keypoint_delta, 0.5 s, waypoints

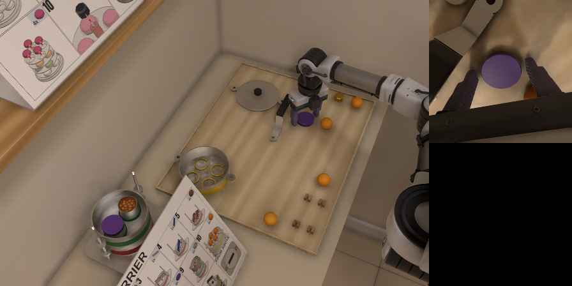R 229 1072 961, 0 100 0, 90 0 43, 71. Base. Camera 1954, -4 78 63, 100 5 0

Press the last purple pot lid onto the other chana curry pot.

R501500499502499503494500500
